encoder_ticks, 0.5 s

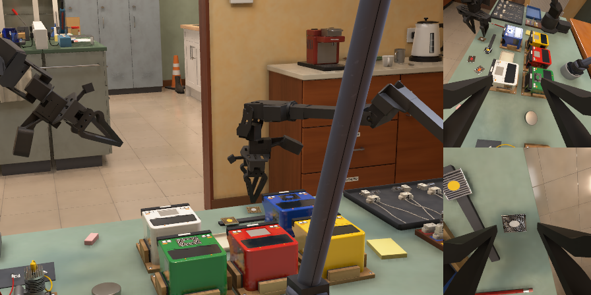R joints 32 53 41 1 86 140, 546 -160 38, -1 3 -100, 95 -31 -1, 55. L joints 20 -5 104 50 73 102, 351 202 250, -8 -75 -66, -99 0 13, 66. Camera -676 387 494, 91 -35 -25, -36 -93 -2
2412,2651,2511,2065,3025,3639,55,2281,1989,3236,2615,2883,3211,66

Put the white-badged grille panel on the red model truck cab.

2412,2652,2536,2063,2995,3635,55,2281,1989,3236,2615,2883,3211,66
